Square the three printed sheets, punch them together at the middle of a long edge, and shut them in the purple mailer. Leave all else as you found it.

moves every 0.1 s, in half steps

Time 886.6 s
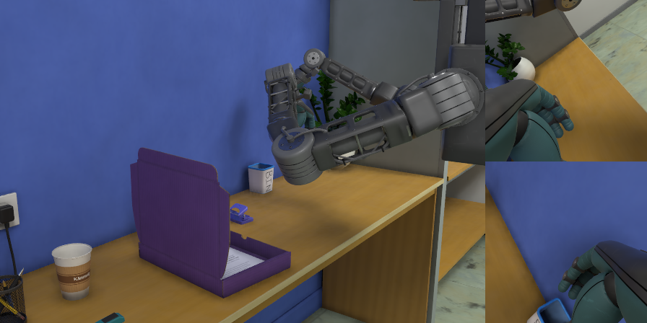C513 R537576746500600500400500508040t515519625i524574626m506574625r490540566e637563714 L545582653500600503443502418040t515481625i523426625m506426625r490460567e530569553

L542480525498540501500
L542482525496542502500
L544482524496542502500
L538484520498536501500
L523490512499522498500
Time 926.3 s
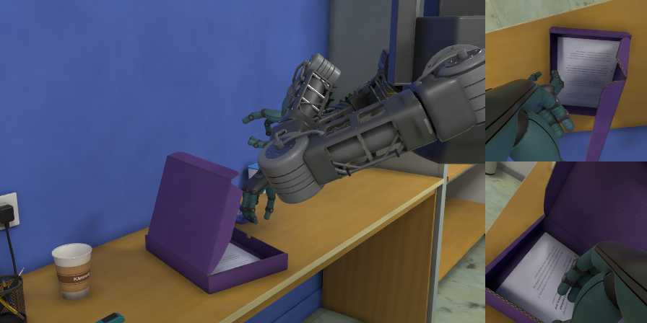C513 R510624611500600500419500442030t515524624i523570625m507569625r490540566e602552672 L506561586409520536471406480039t515481625i524426625m507426625r490460566e520558488

hold
R501500502
L498500501500500500500
L498500501
hold
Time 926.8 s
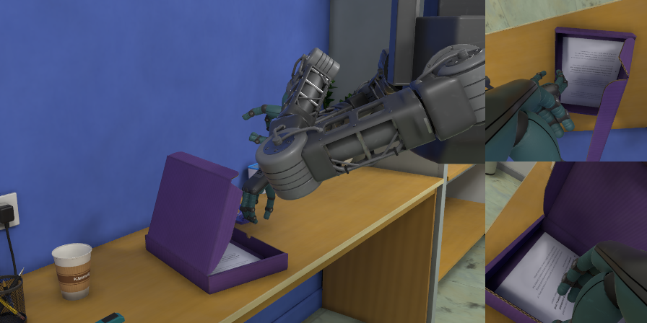C513 R510624611500600500419500442030t515524624i523570625m507569625r490540566e602552672 L506558586410523537468408477039t515481625i524426625m507426625r490460566e520557488

Lt500503500i500495501m500498500r500501501
Lt500513501i499487502m499490501r500502513
Lt500523500i498477500m499479501r499493537
Lt500526499i497477499m498477501r497456553
Lt500520498m498478499r498439541
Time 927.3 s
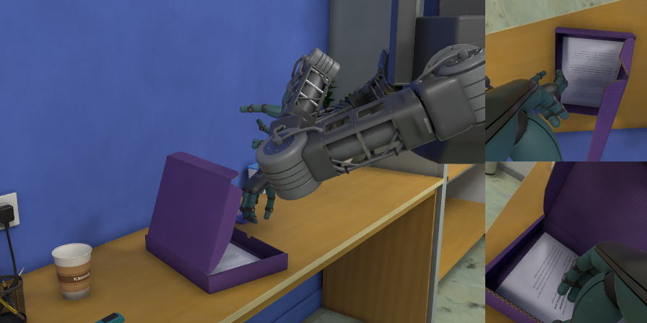C513 R510624611500600500419500442030t515524624i523570625m507569625r490540566e602552672 L506558586410522537468408478089t515506625i522400626m505403627r489438616e520557488

Li499491498r499448517
Lr500476501
Li500497499r500487498
Lt500501500
hold
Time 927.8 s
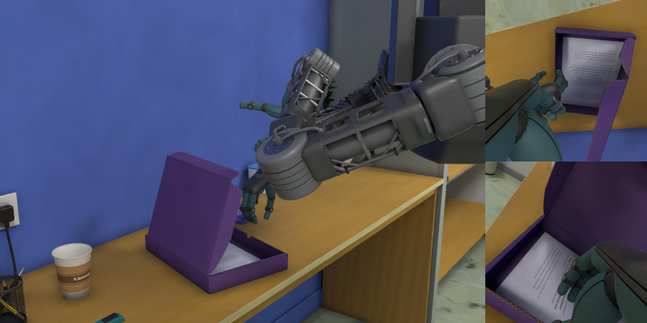C513 R510624611500600500419500442030t515524624i523570625m507569625r490540566e602552672 L506558586410522537468408478096t515513623i521394624m504394626r488394622e520557488

Rt500498501i500502501m500501501
Rt500490502i500512503m500507502r500499506
Rt500477502i499524502m499519503r499504530
Rt501470499i498527499m498527501r498525551
Rt501474497i498523496m498528499r496562547
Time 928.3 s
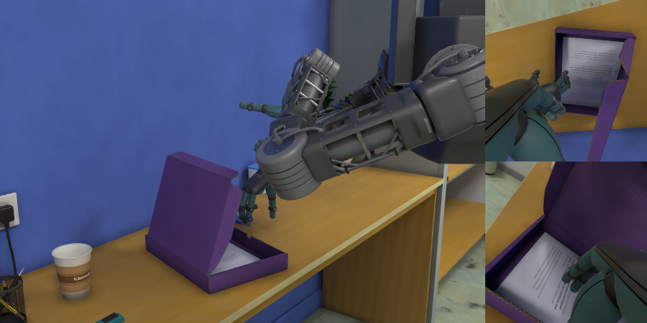C513 R510624611500600500419500442081t515498626i522596627m505592628r488552609e602552672 L506558586410522537468408478096t515513623i521394624m504394626r488394622e520557488

Rm498519498r497563525
Rt500493498m499510498r500536504
Rr501515498
hold
hold
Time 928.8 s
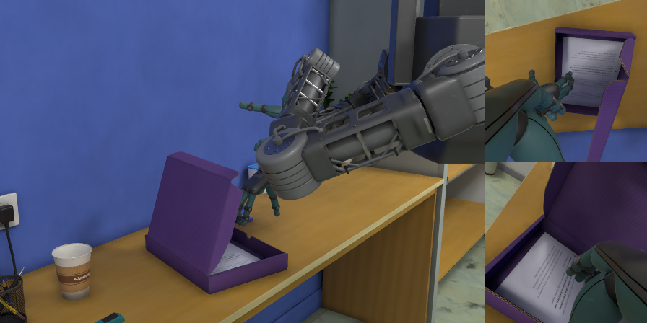C513 R510624611500600500419500442096t515488623i521605624m504606625r487606622e602552672 L506558586410522537468408478096t515513623i521394624m504394626r488394622e520557488

R489482518502514499500 L497502497507488490500e493486499
R476466535505526496500 L494504496513478481500e487472495
R469454547506532495500 L489504494518472476500e482464490
R468454545505534496500 L489504494519472474500e483464486
R471454546505534496500 L490504492519472474500e484466483
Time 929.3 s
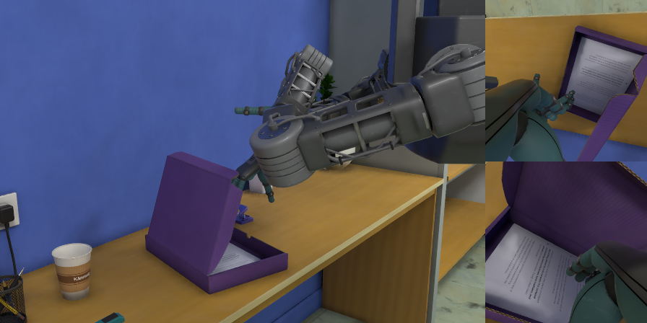C513 R504615620503600503407504462096t515488623i521605624m504606625r487607622e602549673 L505560584409535523459418460096t515513623i521394624m504394626r488394622e517551487

R471454546505534496500 L490502492519472474500e491480489
R469454547506532495500 L489504494517474475500e499502494
R468456545505532496500 L489506494517474475500
R469456543505532496500 L488506492518472476500
R467456539505534496500 L490506492518472476500
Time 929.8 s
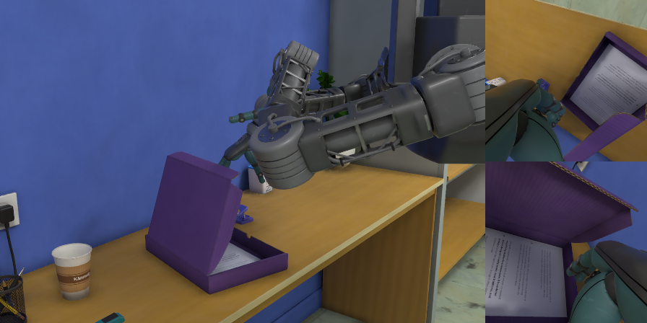C513 R497604631508600505401509490096t515488623i521605624m504606625r487607622e598549673 L502562582415551508455435438096t515513623i521394624m504394626r488394622e517551485

R465454534506534495500 L488504492517472475500
R460454529506534495500 L488506492517474475500
R457454522506534495500 L487504491517472475500
R455452516506534495500 L487504491518472476500
R453452508506534495500 L487506491518472476500
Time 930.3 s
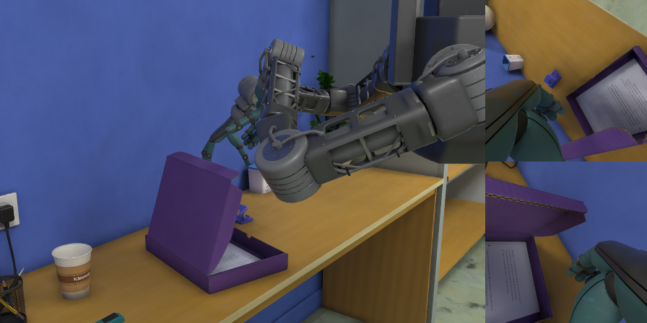C513 R487592637515599506403513520096t515488623i521605624m504606625r487607622e587556669 L499563580427569498460455420096t515513623i521394624m504394626r488394622e519557484

R449452504507536497500 L487506491518474476500
R446452498505536498500 L487506491517474475500
R445450494505536496500 L487504491517472475500e505512487
R445450494506536495500 L485506491518472476500e497502479
R445450494506536495500 L485504491518472476500e500506480
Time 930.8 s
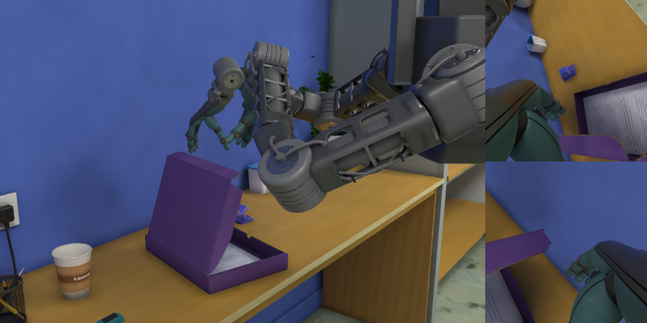C513 R474580637520598505415515550096t515488623i521605624m504606625r487607622e565562659 L497565577444583494474476407096t515513623i521394624m504394626r488394622e521561482

R447452494506536495500 L486506489518474476500
R447454494506536495500 L489506490519474474500
R447460489506534495500 L487508491519472474500
R444468484505532496500e427460456 L484506490517472475500e508512483
R446480478505530496500e437444467 L484506490518472476500e499502474
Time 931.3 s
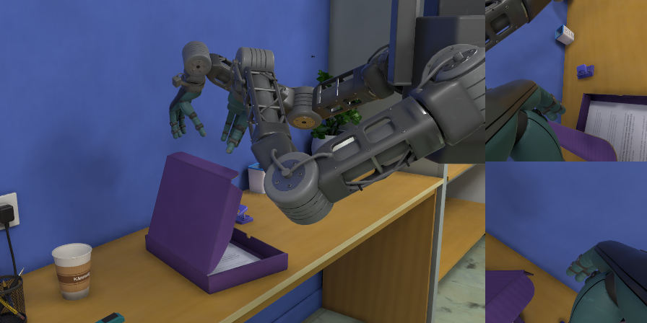C513 R460570634526597501434516573096t515488623i521605624m504606625r487607622e544556647 L494567575465594497494494400096t515513623i521394624m504394626r488394622e523566479

R448492478505530498500e444438473 L486506489518472476500e500504471
R450504472505528498500e448452462 L486508489518472476500e499502470
R450512468504526498500e449466446 L488506488517474475500e501502469
R449518461504526498500e448476434 L485506487517474475500e496494462
R452518462504524498500 L485508487517472475500e502502466
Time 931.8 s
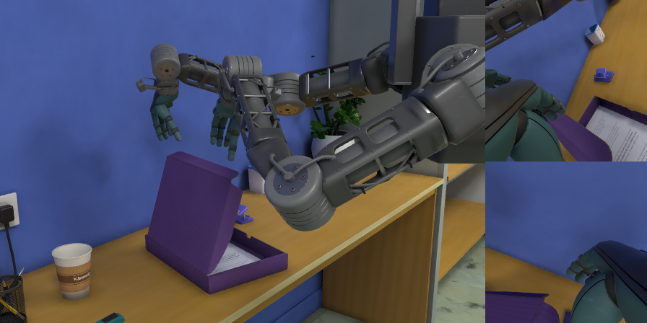C513 R448572626529596498454515588096t515488623i521605624m504606625r487607622e531545636 L492569572486599506518508402096t515513623i521394624m504394626r488394622e523566471

R470512477504514498500 L485508487518472476500e508512474
L488508488520472476500e510512474
R501502502 L488508488520472476500e507506466
R502500499500500500500 L486508489518472476500
L485508487517474475500
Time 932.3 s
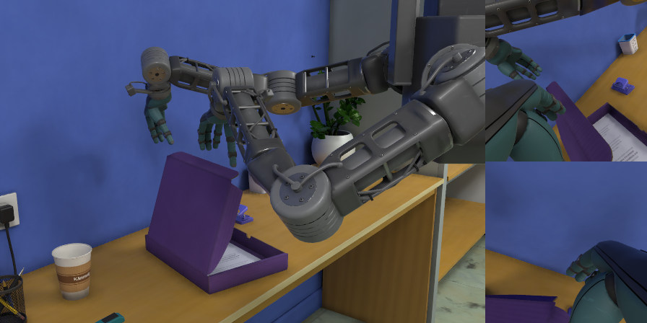C513 R445573623529596498458514590096t515488623i521605624m504606625r487607622e527543630 L489571570504598520543516411096t515513623i521394624m504394626r488394622e525568463

L488510488517474475500
L487510486517472475500
L487510486518472476500
L487510486518472476500
L490510487516474477500
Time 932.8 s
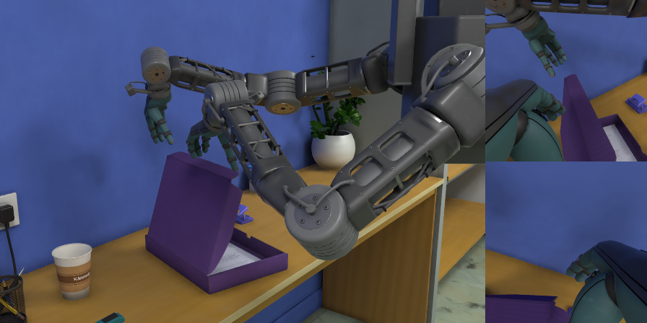C513 R445572623529596498458514590096t515488623i521605624m504606625r487607622e527543629 L486573567518591537566517427096t515513623i521394624m504394626r488394622e530575460

L494506492510484484500
hold
hold
hold
L500500500500500500500
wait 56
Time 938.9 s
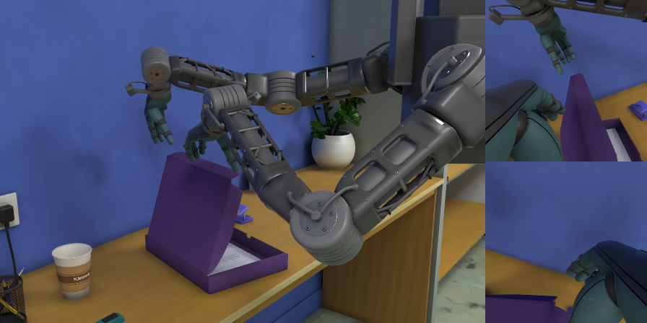C513 R445572623529596498458514590096t515488623i521605624m504606625r487607622e527543629 L486573566521589541571516431096t515513623i521394624m504394626r488394622e532577460

R500524500 L500524500
R500548500 L500548500
R503566501 L502566499
R500562500 L502562499
R501558502 L500560500
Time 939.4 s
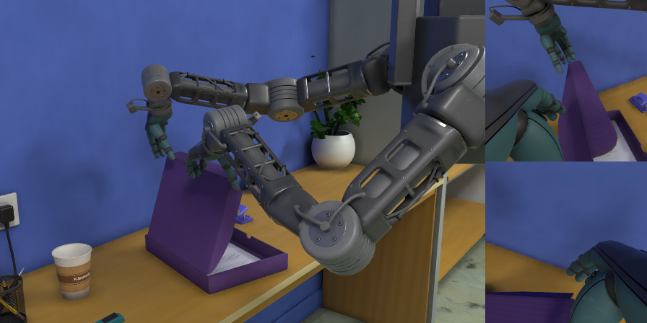C513 R445585624529596498458514590096t515488623i521605624m504606625r487607622e528548629 L486585567521589541571515431096t515513623i521394624m504394626r488394622e536580459

R503550503 L503554503
R512536508498502501500 L510538508
R519522513 L517520514501498502500
R520512515496502500500 L520512515504498505500
R520514515495502498500 L519514513505498506500
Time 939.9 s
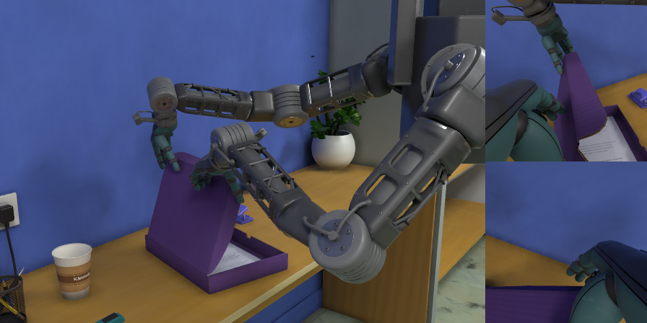C513 R449592626529596496459516590096t515488623i521605624m504606625r487607622e532553632 L489593569519588543571518432096t515513623i521394624m504394626r488394622e540584458

R518516511493500499500 L518516510506500504500
R517518512493500499500 L518516510506500504500
R516518510493500499500 L516516510506500504500
R516516510493500499500 L516518510505500506500
R516518510493500499500t500501500 L516518510504502505500
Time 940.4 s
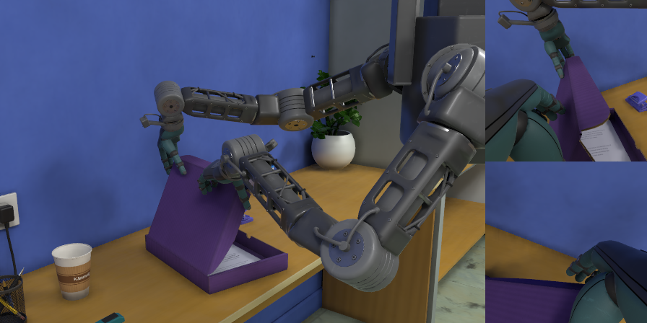C513 R452596628530595491459522589096t515487623i521605624m504606625r487607622e536556636 L493596572515587547570524433096t515513623i521394624m504394626r488394622e545588458

R514518511493500499500 L516518510504502505500
R516520510493500499500 L514520511504502505500
R515520509493500499500 L514520511504502505500
R515520509494500501500 L513520509504502505500
R513522509496498500500t499502500 L512520508504502505500
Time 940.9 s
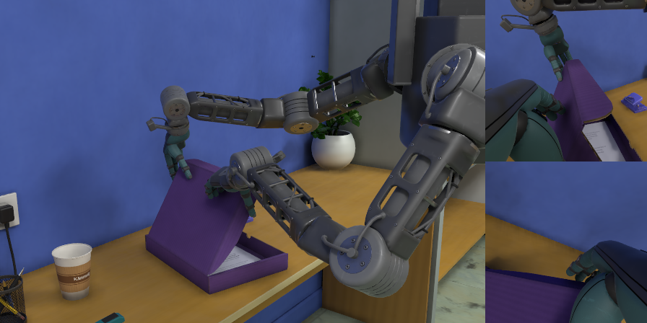C513 R456601631531594484459528587096t516487622i521605624m504606625r487607622e539559640 L496601575512586550568530433096t515513623i521394624m504394626r488394622e549590458

R513522509496498500500 L512522508503502503500
R512522508496500500500t499503500 L512522508503502503500
R511520506494500501500e513504514 L510522508
R511520506494500501500t500503501 L509520509503500503500
R511516506493502499500t500503501 L507516510506498504500
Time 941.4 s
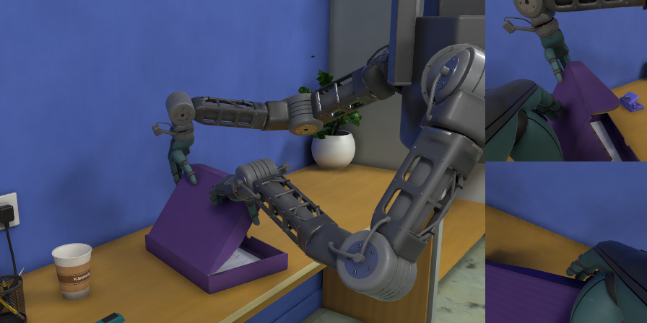C513 R459606632531593480459532585096t515489622i521605624m504606625r487607622e543560643 L499606577511584553566533433096t515513623i521394624m504394626r488394622e552592458

R512512501491504495500 L507510510510496507500
R513506499490506493500 L505506511510494507500
R514506496490506493500 L504504514510494507500t500498501
R515506495491506495500 L502506514510496507500
R515506495493504494500 L500506515510496507500t500496501
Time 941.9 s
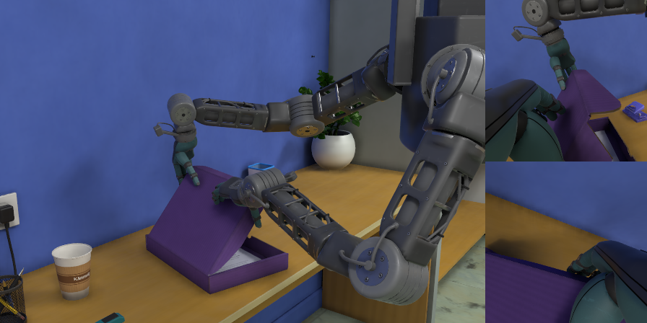C513 R462607632534590472465540585096t515492623i522607624m504606625r487607622e544561643 L499607580505581559567541438096t515515622i521394624m504394626r488394622e558595459

R515504493493502494500i499498501 L499506516
R514504492494502496500 L497504517504498505500
R513504490i499496501 L495504518503498503500t500495502
R514504487497500499500t500497500i499495502 L494504516503498503500t500494502
R514504487i499494502 L492504517t500493503
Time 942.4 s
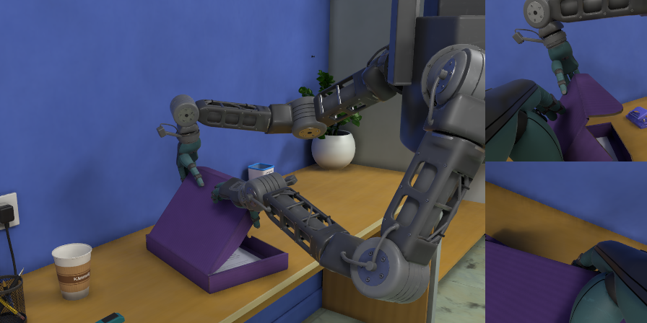C513 R465608629536588468467544583096t515490623i521610623m504606625r487607622e546563644 L498609584501578562567546441096t515515622i521394624m504394626r488394622e559596462

R513504485t500496499 L490502518500502500500t500492503
R508504490500500500500t500498500i499492503
R505502491 L496500506t500490503
Ri499490503
Ri500489504 Lt500489503
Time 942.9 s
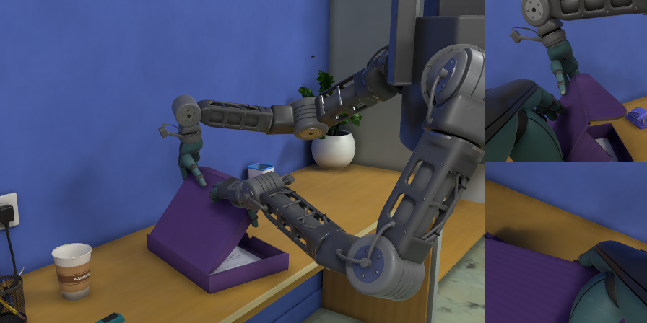C513 R466608629535588468467544584096t515488623i521610623m504606625r487607622e547563644 L497609585502579562567545441096t515515622i521394624m504394626r488394622e557596464

Ri500489504 Lt500489503
Ri500489503
Lt500490503
Ri499489503 Lt500490503
Lt500490503
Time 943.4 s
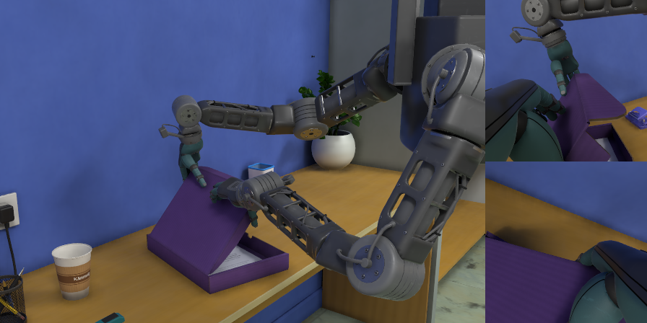C513 R467608628535588468467544584096t515488623i521606624m504606625r487607622e547564644 L497609585502579562567545441096t515513623i521394624m504394626r488394622e557596464

Lt500489503
Ri499489503 Lt500488503
Ri499488503
Ri499487503
Ri500487503 Lt500491502
Lt500492502
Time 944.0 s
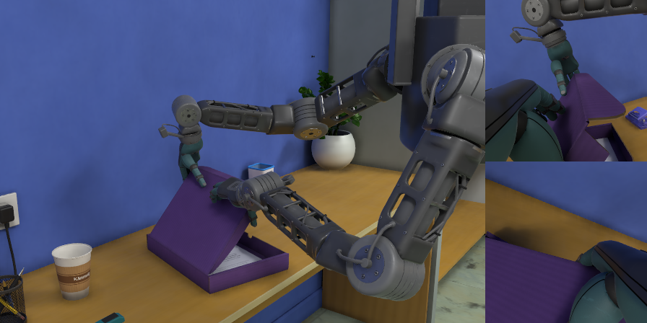C513 R467608628535588468467544584096t515488623i521603625m504606625r487607622e547564644 L497609585502578562567545441096t515510623i521394624m504394626r488394622e557596464

Ri500488503 Lt500493501
Lt500494501i500501500
Lt499495501
Ri499491502 Lt499496501
Ri499491502 Lt499497500
hold
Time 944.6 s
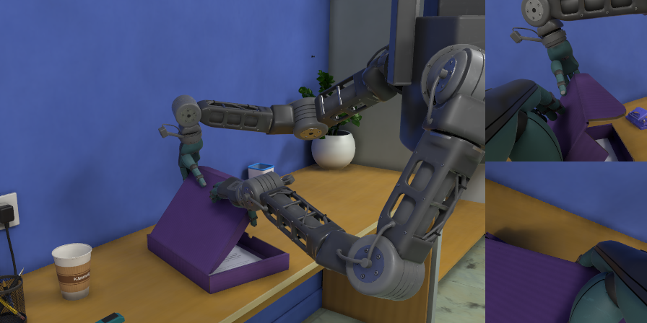C513 R467608628535588468467544584096t515487623i521601625m504606625r487607622e547564644 L497609585502578562567545441096t515511623i521394624m504394626r488394622e557596464

hold
Lt500497501
hold
hold
Rt499501500 Li500501500
Li500502501
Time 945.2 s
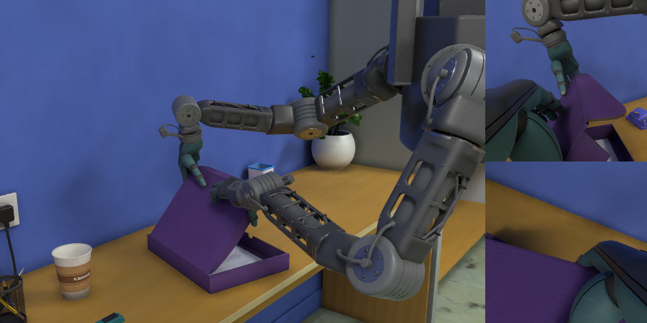C513 R467608628535588468467544584096t515487623i521600625m504606625r487607622e547564644 L497609585502578562567545441096t515513622i521394624m504394626r488394622e557596464

Ri500491502 Lt499495501i500503501
Li500505502
Li500506502
hold
Rt500501500 Li500506502
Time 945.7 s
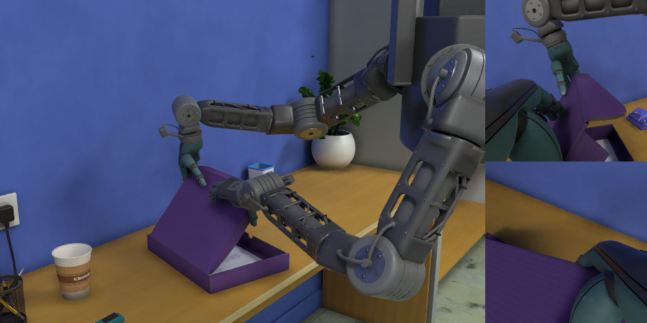C513 R467608628535588468467544584096t515487623i521600625m504606625r487607622e547564644 L497609585501578562567546441096t515511623i521396625m504394626r488394622e558596464

hold
Rt499502500
hold
Lt499496501i500505501
Rt500502500i500491502
Rt500503500 Li501503501
Rt500504501 Li501502500
Rt500503501 Li501501500
hold
Lt499496501i501500500
Rt499502500
Li501499500
hold
Li501499500
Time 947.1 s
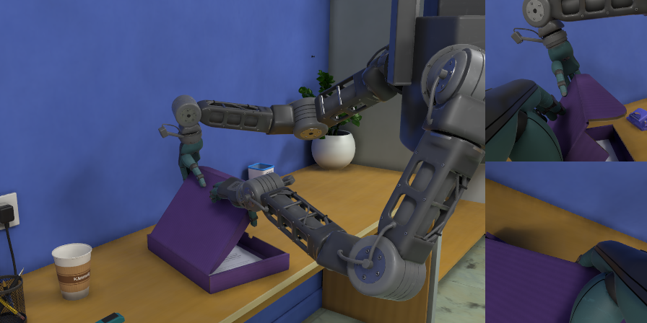C513 R467608628535588467467544584096t516491623i521601625m504606625r487607622e547564644 L497609585501578562567546441096t515511623i521395625m504394626r488394622e558596464

hold
hold
Li500499500
hold
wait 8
R510514498499496503500 L504510509498502501500
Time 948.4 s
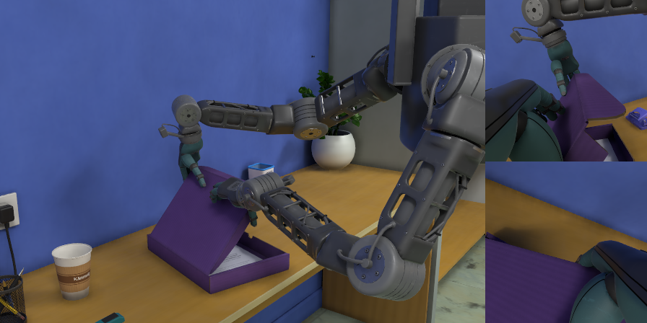C513 R467608628535588468467544584096t516491623i521601625m504606625r487607622e547564644 L497609585502578562567545441096t515510623i521394624m504394626r488394622e558596464

R517524503498496505500t498502501 L512520512498504501500i501501500
R522532505498494505500 L516530517498506501500
R521534503498494505500 L516530515498508501500
R521534502498494505500 L513530514498508501500i500503501
R520534500498494505500 L512530512498508501500i500504501
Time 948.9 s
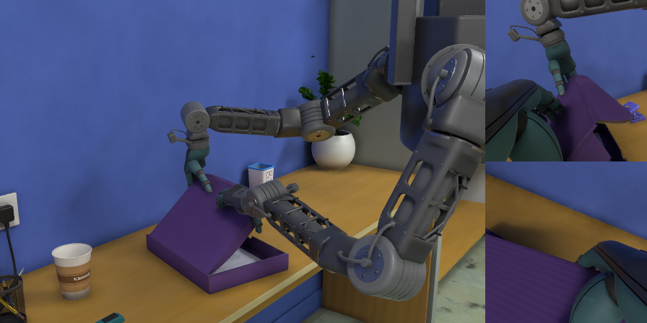C513 R470614631532589467463544582096t516490623i521600626m504606625r487607622e553566648 L501615588503579561564546438096t516510623i521393623m504394626r488394622e558596464

R518536501499494503500 L511532515i500506502
R517536499499492503500 L510532513498506501500i501507502
R515536500499492503500 L510532513497508499500t498497500i501509503
R517536499501490502500 L508532512497508499500i501510503
R514538498502490504500 L508534512497508499500i501511503
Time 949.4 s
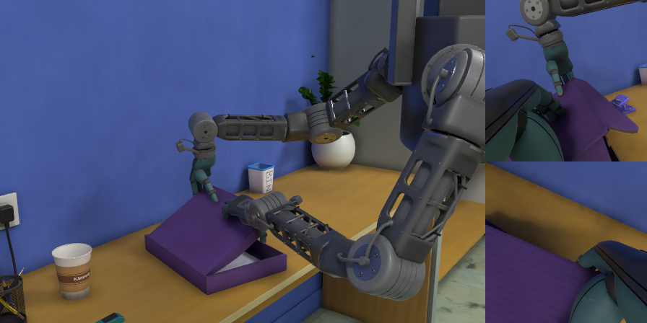C513 R474622634532589466460545580096t517490623i521600626m504606625r487607622e558568650 L504622590505579561561546435096t516510623i521395624m504393625r488394622e558596465

R514538496 L508534512497508499500i501512503
R511536495501492502500t496503500i501491502 L507536510495510498500t497497500i501513503
R508536494501490502500i501491502 L504534509495510498500m501501500
R507536492t495502500 L501534508495510498500
R507534492502490504500t495502500 L504534509494510496500t496497501i501512503
